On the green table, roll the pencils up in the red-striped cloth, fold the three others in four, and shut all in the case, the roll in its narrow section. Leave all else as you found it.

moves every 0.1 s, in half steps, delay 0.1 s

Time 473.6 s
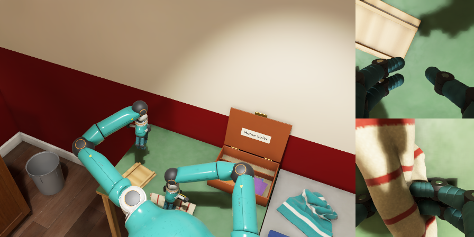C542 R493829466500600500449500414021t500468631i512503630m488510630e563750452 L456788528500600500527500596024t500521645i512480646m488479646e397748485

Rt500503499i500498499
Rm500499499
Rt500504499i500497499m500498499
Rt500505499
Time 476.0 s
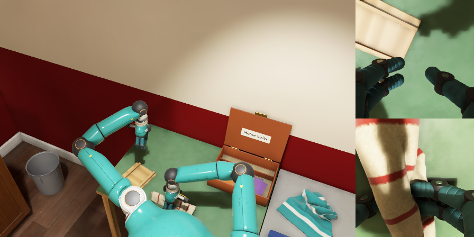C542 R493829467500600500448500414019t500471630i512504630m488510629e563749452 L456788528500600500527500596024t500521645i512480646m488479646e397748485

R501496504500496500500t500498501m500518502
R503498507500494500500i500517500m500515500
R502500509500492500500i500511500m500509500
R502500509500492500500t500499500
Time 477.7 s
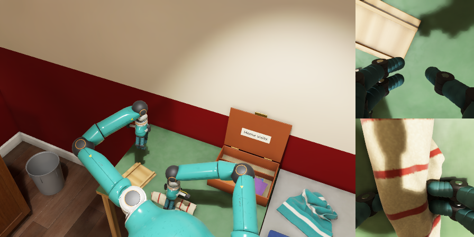C542 R494829470500600500456500410033t500472629i512521630m488522630e563751452 L456788528500600500527500596024t500521645i512480646m488479646e397748485

Rt500505499i500496499m500496499
Rt500504499i500496499m500496499
Rt500503500m500497500
Rt500503500i500497500m500497500
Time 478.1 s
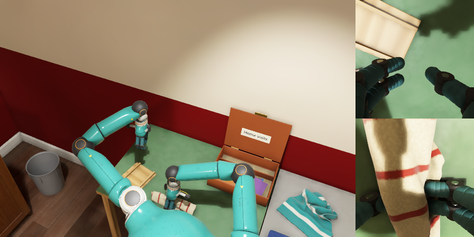C542 R494829470500600500456500410024t500477628i512517629m488519629e563751452 L456788528500600500527500596024t500521645i512480646m488479646e397748485

R500502500t500503500i500497500m500497500
Rt500503500i500497500m500497500
Rt500503499i500497500m500496500
Rt500504499i500497500
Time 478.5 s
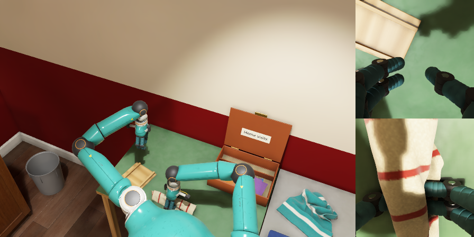C542 R494830470500600500456500410019t500479629i512514629m488516630e563751452 L456788528500600500527500596024t500521645i512480646m488479646e397748485

R500502500i500497500
Rt500504499i500496499m500496499
Rt500504499
Rt500505499i500496499m500496499
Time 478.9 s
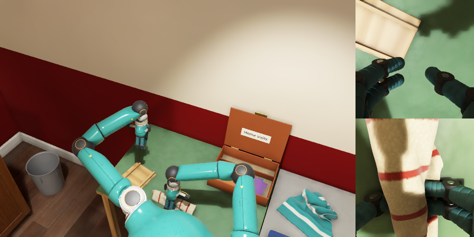C542 R494830470500600500456500410018t500480629i512513630m488515630e563751452 L456788528500600500527500596024t500521645i512480646m488479646e397748485

hold
Rm500496499
Ri500496499
R500502500
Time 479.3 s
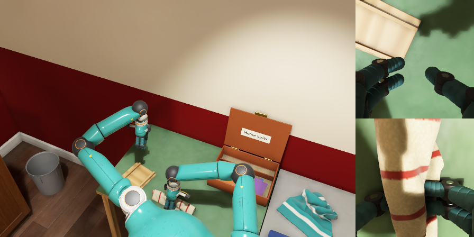C542 R494830470500600500456500410017t500480629i512513630m488515630e563751452 L456788528500600500527500596024t500521645i512480646m488479646e397748485

Rt500505498
Rm500495499
hold
hold
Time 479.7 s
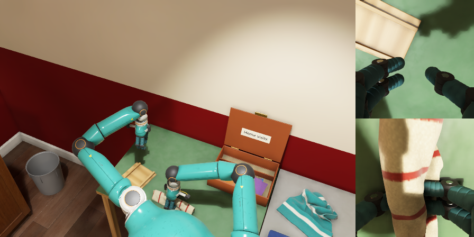C542 R494830470500600500456500410017t500480629i512513630m488515630e563751452 L456788528500600500527500596024t500521645i512480646m488479646e397748485

Rt500506498i500496499
R500500500
hold
R500502502i500495498
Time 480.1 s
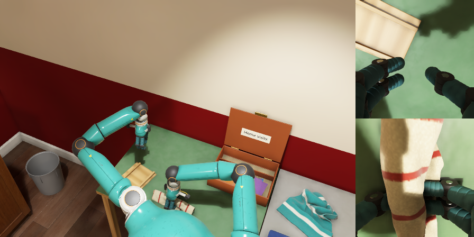C542 R494829470500600500456500410016t500480630i512513631m488514631e564751452 L456788528500600500527500596024t500521645i512480646m488479646e397748485

Rt500504498i500496498m500496499
hold
hold
Rt500503499i500497499m500497499
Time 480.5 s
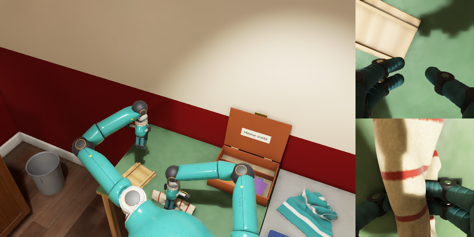C542 R494830470500600500456500410011t500483628i512511630m488512630e563751452 L456788528500600500527500596024t500521645i512480646m488479646e397748485

hold
Rt500504499i500496499m500497499
R500502500
Rt500504499m500497499
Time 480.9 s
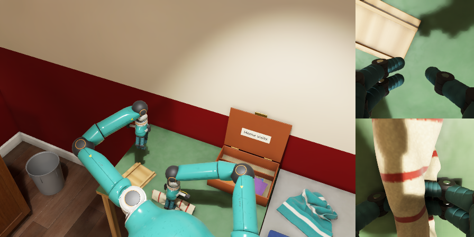C542 R494830470500600500456500410010t500484628i512510630m488511630e563751452 L456788528500600500527500596024t500521645i512480646m488479646e397748485

Rm500496499
Rt500504499i500496499
hold
hold
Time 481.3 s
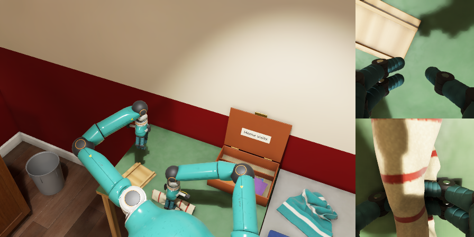C542 R494830470500600500456500410009t500484629i512510630m488511630e563751452 L456788528500600500527500596024t500521645i512480646m488479646e397748485

Rt500505498i500495498
hold
hold
hold
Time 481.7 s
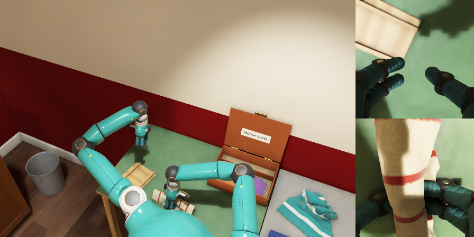C542 R494830470500600500456500410009t500484629i512509630m488511630e563751452 L456788528500600500527500596024t500521645i512480646m488479646e397748485

hold
Rm500496498
hold
hold
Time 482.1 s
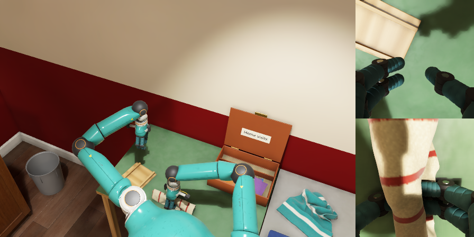C542 R494830470501600500456500410009t500484629i512509630m488511630e563751452 L456788528500600500527500596024t500521645i512480646m488479646e397748485

hold
hold
hold
R500500500
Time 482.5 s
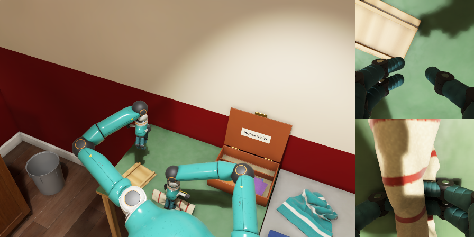C542 R494830470500600500456500410009t500484629i512509630m488510630e563751452 L456788528500600500527500596024t500521645i512480646m488479646e397748485

R500498500
R500496500
R500494500
R500490500
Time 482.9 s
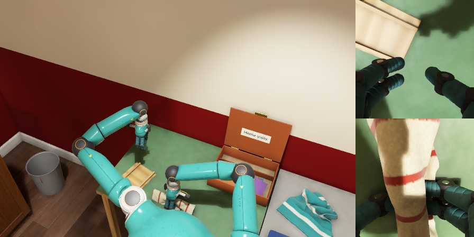C542 R494829470500600500456500410008t500484629i512509630m488510630e563751452 L456788528500600500527500596024t500521645i512480646m488479646e397748485

R500488500
R500486500
R500484500
R500484500
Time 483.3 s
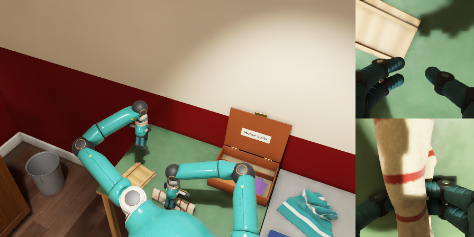C542 R494826470500600500456500410009t500484629i512509630m488510630e564749452 L456788528500600500527500596024t500521645i512480646m488479646e397748485

R500484500
R500484500
R500486500
R500488500
